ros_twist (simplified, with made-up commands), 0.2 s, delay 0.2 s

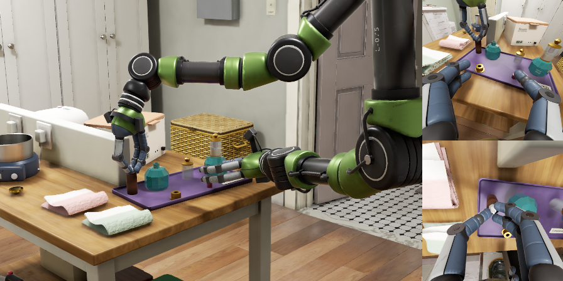R 682 -35 75, 1 -8 -100, -29 -95 7, 1, tips 0 -10 146, 12 11 147, -12 6 146. L 469 -63 84, 95 -17 -24, -18 -98 0, 77, tips 0 47 145, 12 -46 147, -12 -46 147. Base. Camera -58 1262 532, 37 -89 -26, -93 -37 -1

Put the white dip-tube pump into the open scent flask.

right_twist: {linear: {x: -0.001, y: -0.003, z: 0.002}, angular: {x: 0.00, y: 0.00, z: 0.00}}
right_gripper: {position: 0.000}
right_thumb: {thumb_x: 0.000, thumb_y: -0.005, thumb_z: 0.000}
right_index: {index_x: 0.000, index_y: 0.000, index_z: 0.000}
right_middle: {middle_x: 0.000, middle_y: 0.000, middle_z: 0.000}
left_twist: {linear: {x: 0.000, y: 0.000, z: 0.000}, angular: {x: 0.00, y: 0.00, z: 0.00}}
left_gripper: {position: 0.077}
left_thumb: {thumb_x: 0.000, thumb_y: 0.000, thumb_z: 0.000}
left_index: {index_x: 0.000, index_y: 0.000, index_z: 0.000}
left_middle: {middle_x: 0.000, middle_y: 0.000, middle_z: 0.000}
cmd_vel: {linear: {x: 0.000, y: 0.000}, angular: {z: 0.00}}
